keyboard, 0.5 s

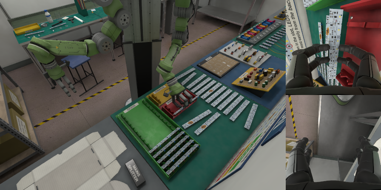R -478 583 607, 0 100 0, 78 0 -62, 126, tips 18 -74 147, 18 74 147, -18 74 147, -18 -74 147. L 217 691 526, 47 67 -58, -42 74 52, 19, tips 18 19 130, 18 -16 130, -18 -17 130, -18 18 130. Base. Camera 736, -3 74 67, 100 4 0

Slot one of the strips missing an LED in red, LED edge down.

L> a6 f10 w8 i1 j2 x4
